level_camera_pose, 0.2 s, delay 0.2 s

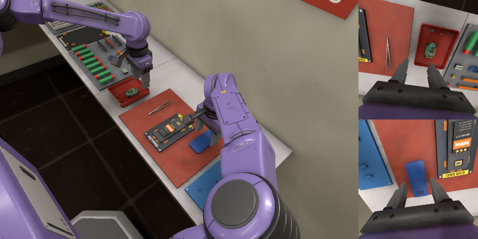R 125 577 375, -1 100 0, -64 0 77, 60. L -109 542 581, 0 100 0, -64 0 77, 50. Base. Camera 1406, 5 80 60, 100 -6 0
R531644344499600500436500577060 L473636395500600500436500577050 B500500500

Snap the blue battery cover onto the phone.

R531650344
